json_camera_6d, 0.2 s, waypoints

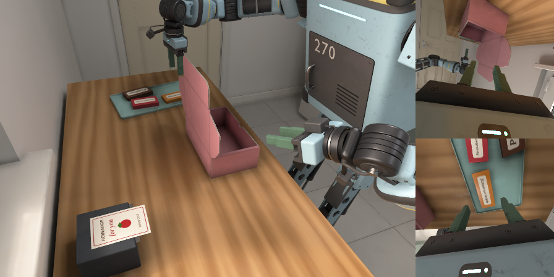R -121 -270 1095, -1 80 60, -48 -53 70, 70. L 158 -6 639, -63 -12 77, -74 38 -55, 39. Base. Camera 1434, 1 -80 -60
{"right": {"position": [-0.121, -0.270, 1.095], "rotation": [-0.880, 0.278, -0.386, -0.476, -0.535, 0.699], "gripper": 0.070}, "left": {"position": [0.158, -0.006, 0.639], "rotation": [0.221, 0.917, 0.332, -0.743, 0.378, -0.552], "gripper": 0.039}, "base": [0.000, 0.000, 0.000]}

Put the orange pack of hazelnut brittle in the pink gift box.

{"right": {"position": [-0.120, -0.244, 1.115], "rotation": [-0.880, 0.278, -0.386, -0.476, -0.535, 0.698], "gripper": 0.070}, "left": {"position": [0.158, -0.006, 0.639], "rotation": [0.223, 0.917, 0.331, -0.743, 0.379, -0.551], "gripper": 0.039}, "base": [0.000, 0.000, 0.000]}
